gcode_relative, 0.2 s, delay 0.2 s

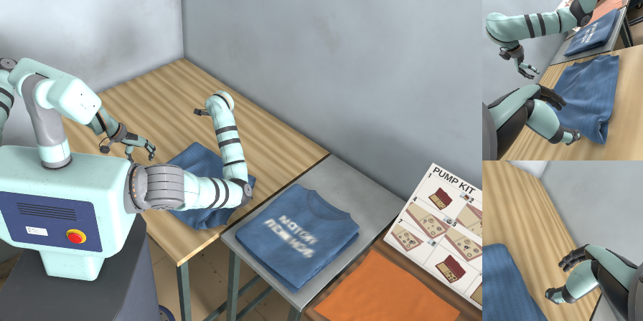R 544 -330 163, -6 2 -100, 97 -26 -6, 44, tips 13 11 104, 18 67 105, 4 68 105. L 369 -71 153, 2 -4 -100, -38 92 -5, 48, tips 13 -9 104, 18 -69 105, 3 -70 105. Base. Camera -644 -475 1174, 72 5 -69, 11 -99 5

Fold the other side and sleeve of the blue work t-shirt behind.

T1 G91 G1 X-21.4 Y-32.5 Z-16.6 A-0.3 B-1.1 C-3.8 S43.6
T2 G91 G1 X0.0 Y0.0 Z0.0 A0.0 B0.0 C0.0 S48.2
